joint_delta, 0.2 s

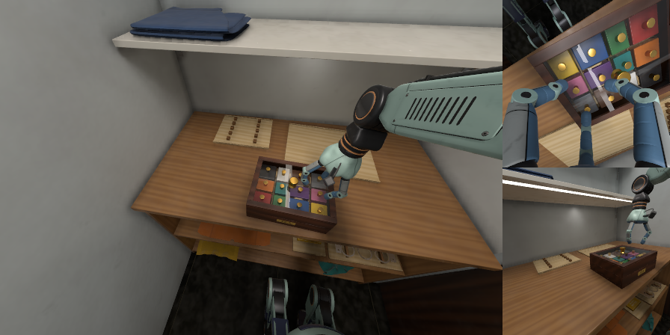R joints -5 -5 113 8 60 -31, 368 64 141, 0 14 -99, 86 51 7, 63, tips 0 -40 147, 35 19 147, -34 20 146. Torso joints 117. Base. Camera 66 222 560, 62 10 -78, 16 -99 0

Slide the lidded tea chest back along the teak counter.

R542493510529502345501t500500500i500500500m500500500 B500500500
